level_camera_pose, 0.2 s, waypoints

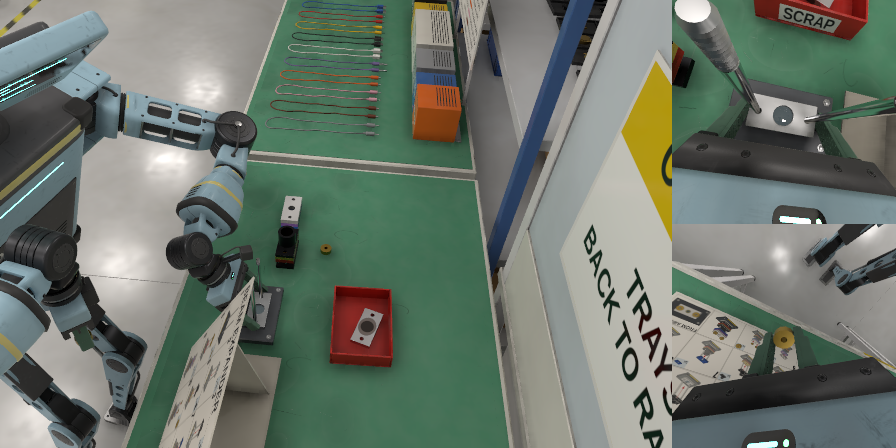R -395 815 531, 0 100 0, -57 0 82, 27. L -134 1006 741, 61 79 -5, -9 0 -100, 91. Base. Camera 1041, 3 71 71, 100 -4 0
R401704383500600500443500582027 L467752435561579495491500400091 B500500500

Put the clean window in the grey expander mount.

R401704383500600499443500582021 L466752435560579494491500400103
